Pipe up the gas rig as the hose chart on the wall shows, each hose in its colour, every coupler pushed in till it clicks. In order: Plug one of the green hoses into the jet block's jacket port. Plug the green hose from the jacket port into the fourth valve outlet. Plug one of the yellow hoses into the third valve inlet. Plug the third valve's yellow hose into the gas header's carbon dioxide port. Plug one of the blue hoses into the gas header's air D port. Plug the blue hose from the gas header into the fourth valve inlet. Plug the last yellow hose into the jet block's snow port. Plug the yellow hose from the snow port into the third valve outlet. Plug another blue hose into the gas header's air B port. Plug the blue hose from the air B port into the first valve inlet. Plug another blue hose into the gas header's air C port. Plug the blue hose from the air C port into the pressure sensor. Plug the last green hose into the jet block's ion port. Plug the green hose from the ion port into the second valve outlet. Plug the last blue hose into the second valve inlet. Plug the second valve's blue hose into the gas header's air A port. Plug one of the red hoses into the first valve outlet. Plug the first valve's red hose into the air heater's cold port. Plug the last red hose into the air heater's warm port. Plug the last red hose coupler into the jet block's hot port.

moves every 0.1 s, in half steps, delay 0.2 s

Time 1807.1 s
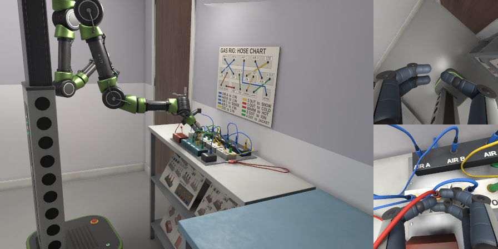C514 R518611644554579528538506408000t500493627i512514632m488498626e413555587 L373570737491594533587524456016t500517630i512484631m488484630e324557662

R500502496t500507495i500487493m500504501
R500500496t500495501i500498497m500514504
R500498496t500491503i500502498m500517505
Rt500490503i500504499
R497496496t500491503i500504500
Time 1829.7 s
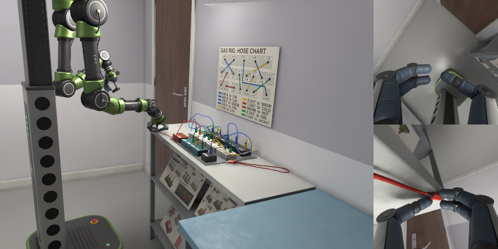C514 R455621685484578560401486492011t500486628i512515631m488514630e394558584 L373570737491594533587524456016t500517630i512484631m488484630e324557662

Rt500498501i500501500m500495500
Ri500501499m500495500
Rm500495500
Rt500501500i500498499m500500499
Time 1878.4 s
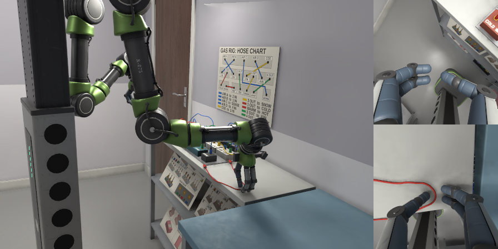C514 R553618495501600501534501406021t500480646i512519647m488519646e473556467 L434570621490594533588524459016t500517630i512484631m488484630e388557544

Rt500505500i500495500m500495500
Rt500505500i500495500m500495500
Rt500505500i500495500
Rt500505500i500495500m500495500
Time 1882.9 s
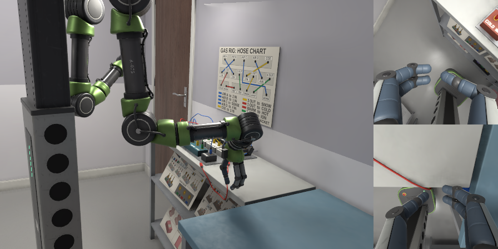C514 R541613490502600501551500414026t500478645i512521647m488521646e463557466 L434570621490594533588524459016t500517630i512484631m488484630e388557544

hold
R495498502500510500500
R491496504500524500500
R487496507500540500500
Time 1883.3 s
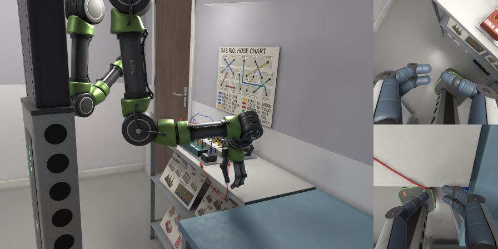C514 R541612490502600501550500413026t500478645i512521647m488521646e463557466 L435570621490594533588524459016t500517630i512484631m488484630e388557544

R484494510500552500500
R481494511500558500500
R481494511501560498500
R481494511501560498500
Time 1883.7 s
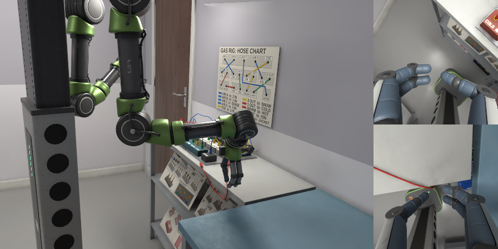C514 R540612491501600500530500405026t500478645i512521647m488521646e459558466 L435570621490594533588524459016t500517630i512484631m488484630e388557544

R481494511501560498500
R481492511501562498500
R479494510500562500500
R479494510500562500500
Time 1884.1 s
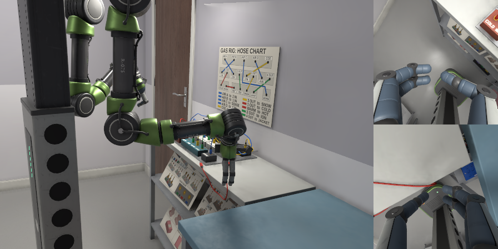C514 R537611494502600500492500400026t500478645i512521647m488521646e449557464 L435570621490594533588524459016t500517630i512484631m488484630e388557544

R481494511501560498500
R484494510501550498500
R487496509501540498500
R493496505501524498500
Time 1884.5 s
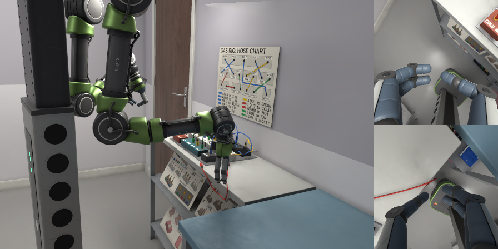C514 R534610495501600499462499407026t500478645i512521647m488521646e443556463 L434570621490594533588524459016t500517630i512484631m488484630e388557544

hold
R498498499
hold
hold
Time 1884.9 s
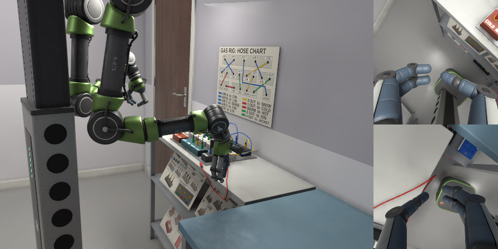C514 R533610496502600499450500414026t500478645i512521647m488521646e439556461 L434570621490594533588524459016t500517630i512484631m488484630e388557544

hold
Rm500501500
Rt500492502i500508502m500508502
Rt500475505i500525505m500525505
Rt500462503i500542502m500540503
Rt500457498i500543498m500541499
Rt500468495i500532495m500532495
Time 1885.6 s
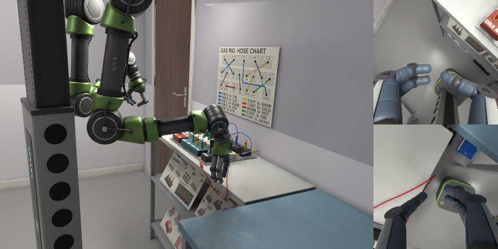C514 R533610496502600499450500413042t500470648i512529649m488529649e439556461 L434570621490594533588524459016t500517630i512484631m488484630e388557544

Rt500482496
hold
hold
R496482503495492497500t500504500i500496500m500496500
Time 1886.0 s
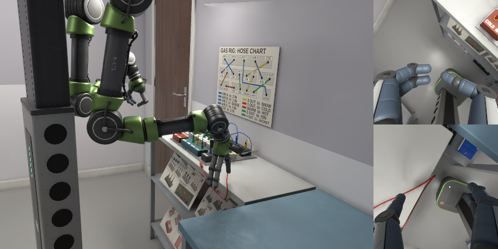C514 R533610496502600499450500413126t500427646i512572647m488571648e439556461 L434570621490594533588524459016t500517630i512484631m488484630e388557544

R496466507487482491500t500512500i500488500m500488500
R493458514480468481500i500488500m500488500
R489460517475460469500t500511499i500489499m500489499
R486468518473454464500t500511500i500489500m500489500
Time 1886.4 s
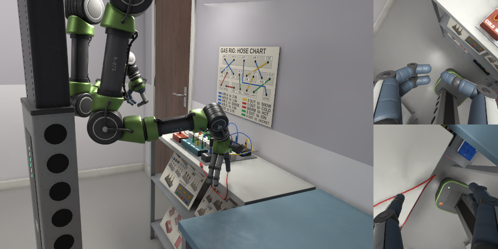C514 R533607496504600496453499412122t500430646i512569647m488568647e439556461 L434570621490594533588524459016t500517630i512484631m488484630e388557544

R486472518473452461500t500511500i500489500m500488500
R488476519470450462500t500512500i500488500m500488500
R488480519469450464500t500511499i500488498m500488497
R487484520469450464500t500511495i500488494m500488492
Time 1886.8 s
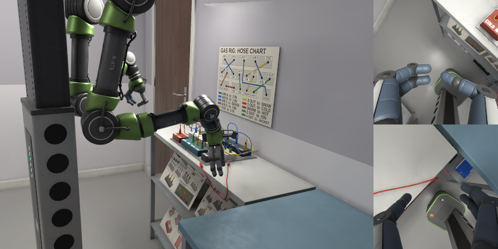C514 R531602499524596485475491404093t500444646i512554647m488554647e435554456 L434570621490594533588524459016t500517630i512484631m488484630e388557544

R488486519471450465500t500512489i500487488m500487487
R488486519470448467500t500513485i500488486m500488487
R488488519468448466500t500512488i500489489m500489491
R488490519468448466500t500511494i500490495m500490496
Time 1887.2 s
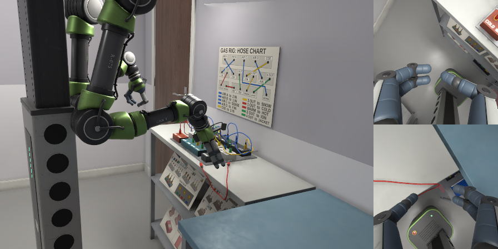C514 R530598503551584479502475403058t500461639i512536639m488535637e432552447 L434570621490594533588524459016t500517630i512484631m488484630e388557544

R489490517468450466500t500510498i500490499m500491499
R489492517467450468500t500512500i500488500m500488500
R489492517466450469500t500504498i500498499m500497499
R489492517465450471500t500511494i500492496m500491496
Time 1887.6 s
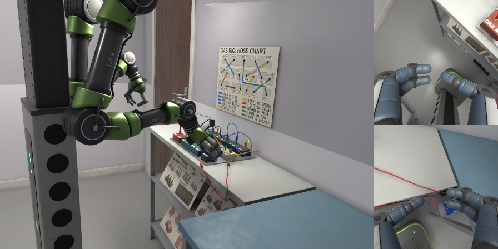C514 R529596506571568483523455414032t500474630i512524631m488523631e431550439 L434570621490594533588524459016t500517630i512484631m488484630e388557544

R491492518464450470500t500503499i500498499m500499499
R491494518463450472500t500510496i500492497m500492497
R491494518463450472500t500499503i500499502m500499502
R491494518460450473500t500504498i500496499m500496499
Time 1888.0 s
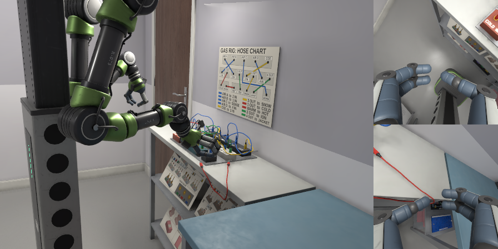C514 R528595509584554492534437430017t500483626i512518629m488516629e432549435 L434570621490594533588524459016t500517630i512484631m488484630e388557544

R491494518459450475500t500510495i500491497m500491497
R491496518456452476500t500498502i500501501m500502501
R490496520458452476500
R492498521457452478500
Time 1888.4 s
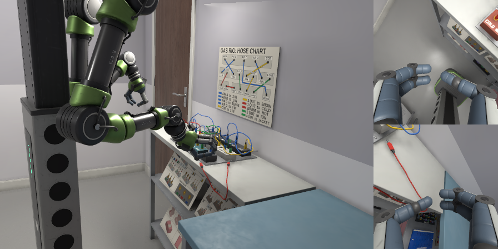C514 R527593512591540507539418457008t500488626i512513628m488512628e433547431 L434570621490594533588524459016t500517630i512484631m488484630e388557544

R492498521457452478500
R492498521457452478500
R492498521456450480500
R494500521458448481500
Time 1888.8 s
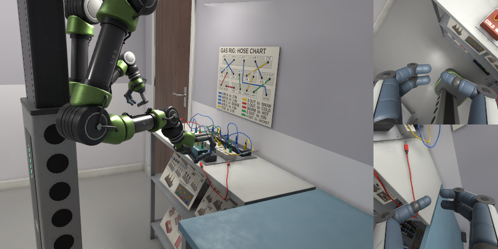C514 R526593516592531525534406494015t500483629i512516630m488516630e434547429 L434570621490594533588524459016t500517630i512484631m488484630e388557544

R494500521460446482500
R494502521462446483500
R494502521464444482500
R495502522467442481500
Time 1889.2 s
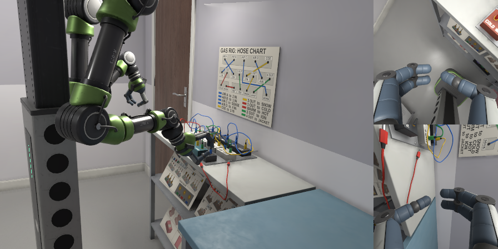C514 R525593520586530542523405521016t500483629i512516630m488516630e433547429 L434570621490594533588524459016t500517630i512484631m488484630e388557544

R494504524470442480500
R494506524472442479500
R494508526473442477500
R494508526473442473500
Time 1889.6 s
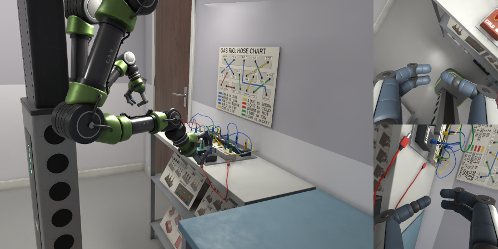C514 R523593524572532562502410543016t500483629i512516630m488516630e430547431 L434570621490594533588524459016t500517630i512484631m488484630e388557544

R495508527474442471500
R494510529473442470500
R495512531473444470500
R494514533470446471500
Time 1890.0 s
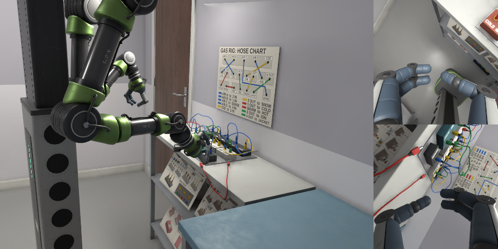C514 R522595529553533578474419553016t500483629i512516630m488516630e427547436 L434570621490594533588524459016t500517630i512484631m488484630e388557544

R493514535468446470500
R493516535465448471500
R493518535463448472500
R493520535462448474500
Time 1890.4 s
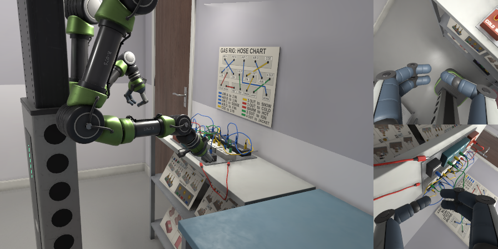C514 R521597535533540585445434552016t500483629i512516630m488516630e429549440 L434570621490594533588524459016t500517630i512484631m488484630e388557544

R493524535462450474500
R493526535463450472500
R494530533461450471500
R493540532462450469500
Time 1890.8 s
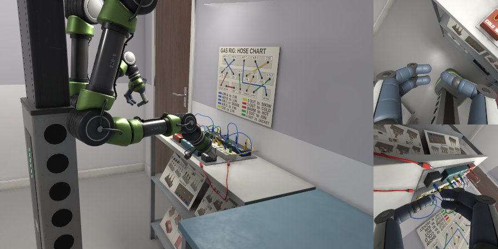C514 R519601540515554583422455544016t500483629i512516630m488516630e434552444 L434570621490594533588524459016t500517630i512484631m488484630e388557544

R493546530462452469500
R495550522468460475500
R497546514474468480500
R497532505484480487500
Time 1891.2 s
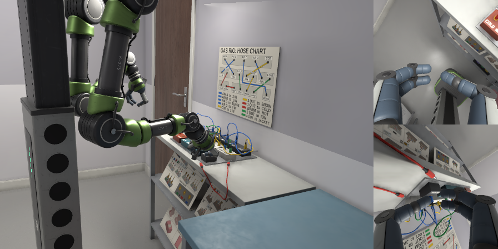C514 R518607546504569572406478527016t500483629i512516630m488516630e441554448 L434570621490594533588524459016t500517630i512484631m488484630e388557544

hold
hold
R498500499500500500500
R498500499
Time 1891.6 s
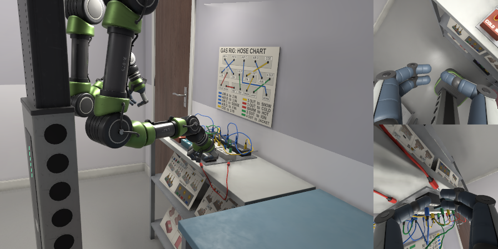C514 R518614548501577563402489515016t500483629i512516630m488516630e444555450 L434570621490594533588524459016t500517630i512484631m488484630e388557544

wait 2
R498512499500506500500
R499524497500510500500
R499534497500514500500
R499534497501514498500
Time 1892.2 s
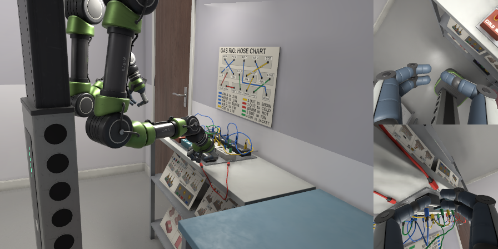C514 R518614548501577563402489515016t500483629i512516630m488516630e445555450 L434570621490594533588524459016t500517630i512484631m488484630e388557544

R498530499
R498522499
R501512498500502500500
hold
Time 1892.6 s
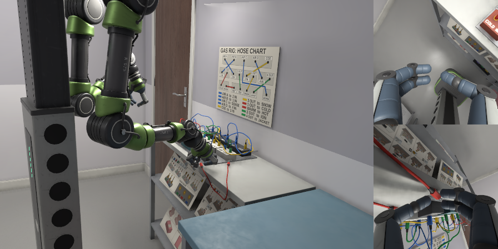C514 R518620547506577563403489522016t500483629i512516630m488516630e446556450 L434570621490594533588524459016t500517630i512484631m488484630e388557544

R499502497
hold
hold
R499502497498500504500t500503500i500496500m500496500
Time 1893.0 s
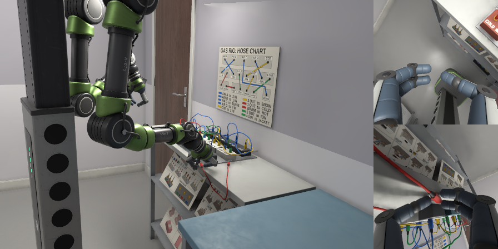C514 R518621547507577563403489523015t500483629i512516630m488516630e446556450 L434570621490594533588524459016t500517630i512484631m488484630e388557544

R501502498499500506500t500504500m500495500
R503504499500500509500i500495500
R502504501500500509500t500499501i500495500m500501500
R500504500498500508500t500499501i500500501m500500501
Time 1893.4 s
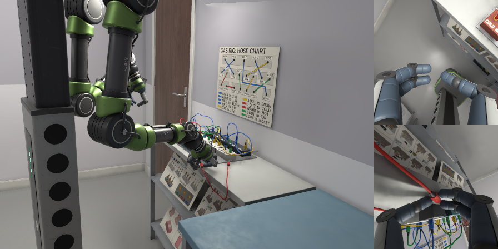C514 R518621547505578563404487523009t500487629i512513630m488513630e446556451 L434570621490594533588524459016t500517630i512484631m488484630e388557544

Rt500501500i500499499m500499499
Rt500501500m500498499
Rm500498499
hold
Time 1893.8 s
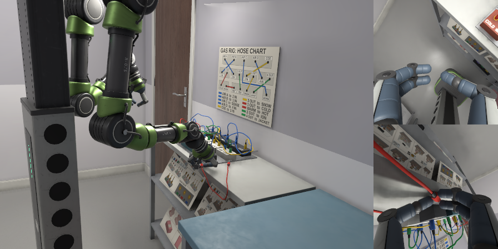C514 R519621547502578562404484523008t500487628i512512631m488512630e447556452 L434570621490594533588524459016t500517630i512484631m488484630e388557544

hold
Rt500500501
hold
hold
Rt500502499i500496498m500497499
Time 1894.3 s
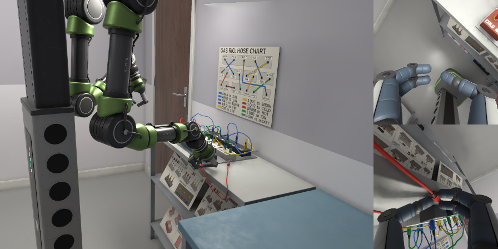C514 R519621547502578562404484523007t500488628i512512630m488512630e447556452 L434570621490594533588524459016t500517630i512484631m488484630e388557544

Rt500506497i500494496m500495497
Rt500508495i500492495m500493496
Rt500508496m500494497
hold
